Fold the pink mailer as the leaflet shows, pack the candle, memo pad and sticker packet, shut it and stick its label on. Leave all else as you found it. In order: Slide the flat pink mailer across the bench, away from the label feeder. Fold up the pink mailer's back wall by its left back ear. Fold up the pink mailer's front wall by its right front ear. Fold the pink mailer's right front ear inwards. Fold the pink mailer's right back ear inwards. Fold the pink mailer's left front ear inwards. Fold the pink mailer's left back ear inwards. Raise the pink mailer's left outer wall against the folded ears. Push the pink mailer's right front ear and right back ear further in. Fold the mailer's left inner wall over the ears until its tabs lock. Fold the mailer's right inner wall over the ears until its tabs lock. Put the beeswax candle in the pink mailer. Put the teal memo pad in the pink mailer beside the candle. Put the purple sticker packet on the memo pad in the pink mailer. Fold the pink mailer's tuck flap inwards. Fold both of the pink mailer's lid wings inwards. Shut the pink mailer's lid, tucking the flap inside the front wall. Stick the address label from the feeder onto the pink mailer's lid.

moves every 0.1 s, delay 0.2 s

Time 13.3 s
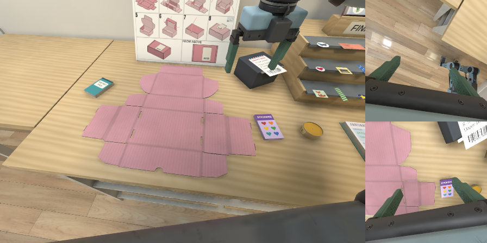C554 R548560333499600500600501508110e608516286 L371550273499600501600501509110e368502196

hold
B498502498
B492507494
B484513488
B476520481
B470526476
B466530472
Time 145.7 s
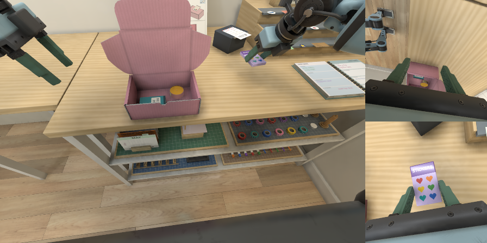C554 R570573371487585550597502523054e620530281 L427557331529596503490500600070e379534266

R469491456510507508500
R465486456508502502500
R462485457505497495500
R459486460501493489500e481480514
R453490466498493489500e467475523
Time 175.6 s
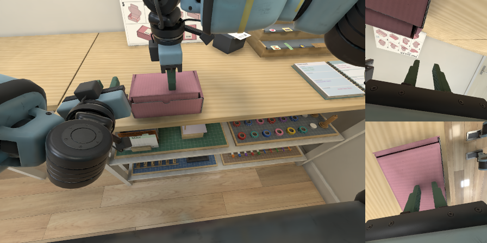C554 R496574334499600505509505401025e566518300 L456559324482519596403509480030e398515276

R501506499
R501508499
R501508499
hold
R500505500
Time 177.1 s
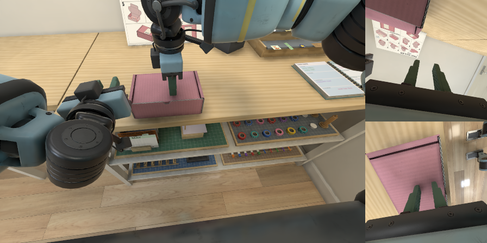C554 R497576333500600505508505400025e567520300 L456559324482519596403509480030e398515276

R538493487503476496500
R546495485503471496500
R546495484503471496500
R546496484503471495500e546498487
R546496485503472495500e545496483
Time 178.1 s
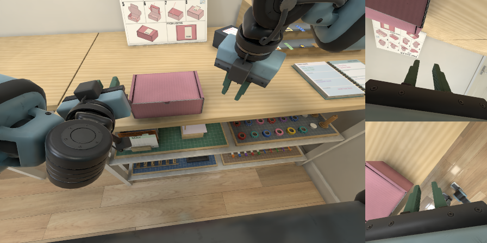C554 R538569318503598518584508447025e607517287 L456559324482519596402509480030e398515276

R545495485503471495500
R545495484503472495500
R542496485503474496500
R526498491502483497500
R508500497
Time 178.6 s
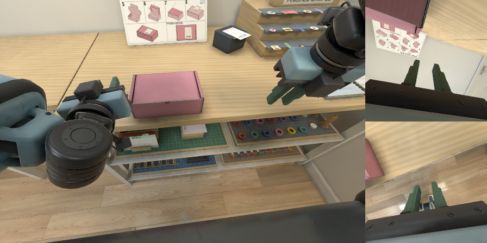C554 R562566308499597525600502498025e631525268 L456559324482519596403509480030e398515276

hold
hold
B501500499
B507497491
B517491475
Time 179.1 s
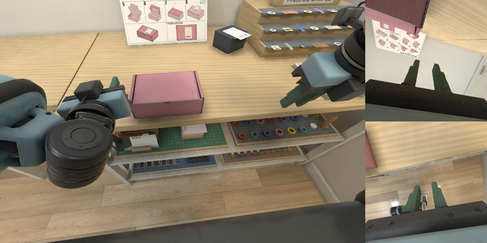C554 R567566306498597526600500508025e636528261 L456559324482519596403509480030e398515276

B529484458
B539479446
B544476438
B545476435
B543477438
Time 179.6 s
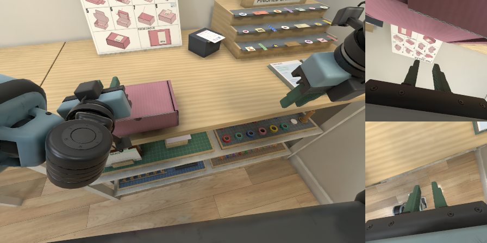C554 R567566306498597526600500508025e633528262 L456559324482519596402509480030e395515271

B537480447
B527485460
B516492477
hold
hold
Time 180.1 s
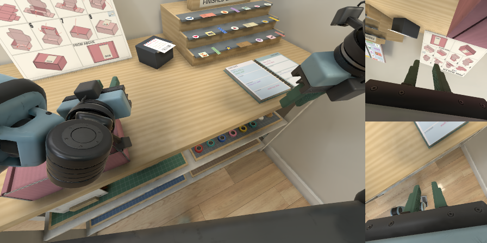C554 R566566306498597526600500508025e634528261 L456559324481520596403509479030e396515273

hold
hold
hold
hold
hold
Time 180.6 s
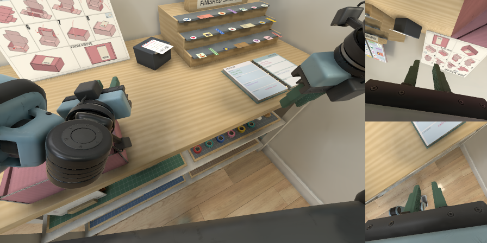C554 R566566306498597526600500508025e636528261 L456559324481519596403509480030e398515276

hold
L513501521497502513500
L526502542494505526500e536485514
L532501549493506531500e543482514
L531501549493506531500e545485512
L530501548492506530500e546491511
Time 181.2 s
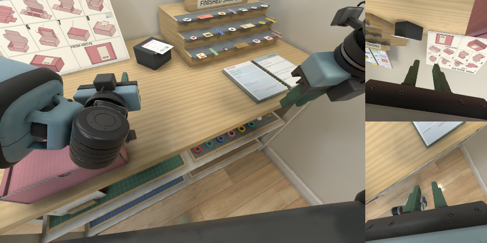C554 R567566307498597526600499508025e636528261 L462560333481519596402489483030e406512279

L531501549492506531500e546493509
L531501549492507531500e542503510
L532501549492507531500e538512511
L531502548492506530500
L531502548492506530500
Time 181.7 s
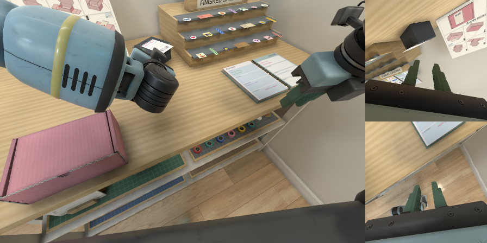C554 R566566306498597526600500508025e636528261 L480560360480520596424435497030e430508285

L529502545493507528500e539523507
L523505541494506525500e528534508
L510512531496504517500e515533507
L498519520498502509500e505526505
L490522513499501504500
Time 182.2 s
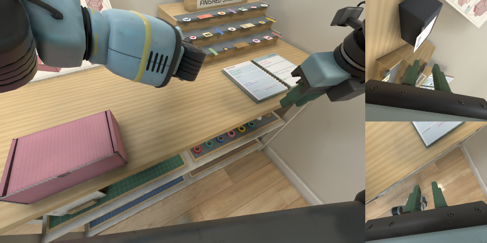C554 R566566306498597526600500508025e636528261 L495562384479521595469406513030e451520289

L488523510
L492513506
hold
hold
hold
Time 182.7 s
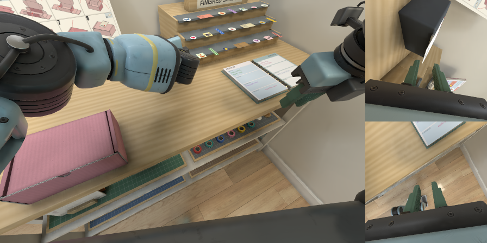C554 R567566306498597526600500508025e636528261 L492572392478521595477404516030e452531291

L499500500
hold
L499500502500501500500
L497501504
L495502505500501500500
L495502505
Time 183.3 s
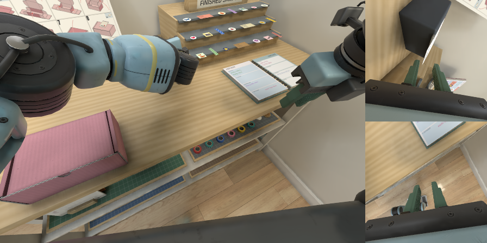C554 R567566306498597526600500508025e636528261 L492572392479521596477404516030e452531291

L497500504500501500470
L499498501
L500497500
hold
L500496500
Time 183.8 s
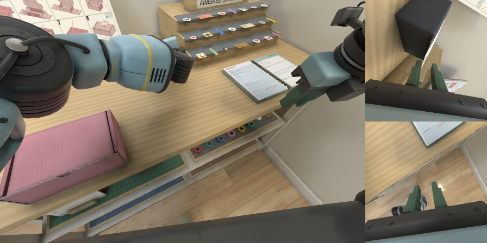C554 R567566306498597526600500508025e636528261 L490572394481521596478404516015e450532291

L500488500
L500480500
L501475500500500499500
L500471500498499497500
L501470499495500493500
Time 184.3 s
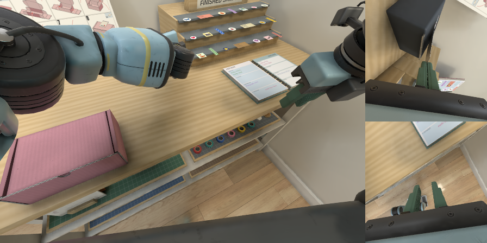C554 R567566306498597526600500508025e636528261 L490567394481521596478404516000e450528291

L502471498493500489500
L503471498491500487500
L503478499492500489500
L502490499
hold
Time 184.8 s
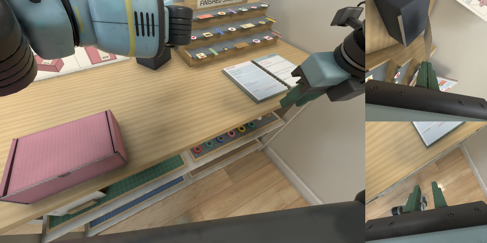C554 R567566306498597526600500508025e636528261 L491551393484533593463411526000e446519289

hold
hold
hold
hold
L499500500
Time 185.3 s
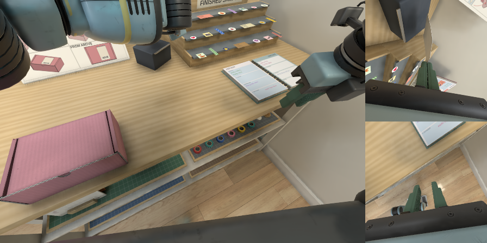C554 R567566306498597526600500508025e636528261 L491548393486537592460413529000e445518289

hold
hold
hold
R489500510496510503475 L503494483498508498500e479481494
R477499520491520507500 L507487466496516497500e458471489
